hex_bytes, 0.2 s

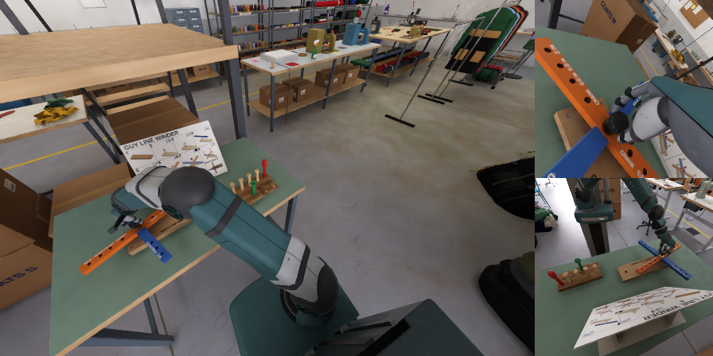R -537 645 358, 0 100 0, -92 0 39, 9, tips -2 29 125, 31 61 125, 7 45 68. Base. Head -25 47. Camera 753, 0 73 69, 100 0 0

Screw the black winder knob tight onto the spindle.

800800800800800800FFF82C7D58017FE814808800800800800800800800800
